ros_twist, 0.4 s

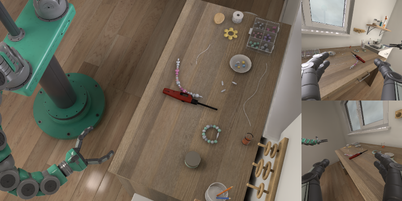R 622 -437 231, 50 86 -7, 84 -50 -20, 111, tips 0 -64 146, 12 63 147, -12 63 147. L 602 364 269, 74 -67 -10, -66 -74 13, 110, tips 0 64 146, 12 -63 147, -12 -63 147. Camera 982 -731 1420, -17 40 -90, 95 31 -4

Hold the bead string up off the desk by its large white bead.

right_twist: {linear: {x: 0.000, y: 0.000, z: 0.000}, angular: {x: 0.00, y: 0.00, z: 0.00}}
right_gripper: {position: 0.085}
right_thumb: {thumb_x: 0.000, thumb_y: 0.022, thumb_z: 0.000}
right_index: {index_x: 0.000, index_y: -0.039, index_z: -0.001}
right_middle: {middle_x: 0.000, middle_y: -0.039, middle_z: -0.001}
left_twist: {linear: {x: 0.136, y: -0.163, z: -0.070}, angular: {x: 0.19, y: 0.28, z: 0.31}}
left_gripper: {position: 0.085}
left_thumb: {thumb_x: 0.000, thumb_y: -0.017, thumb_z: 0.001}
left_index: {index_x: 0.000, index_y: 0.035, index_z: 0.000}
left_middle: {middle_x: 0.000, middle_y: 0.035, middle_z: 0.000}
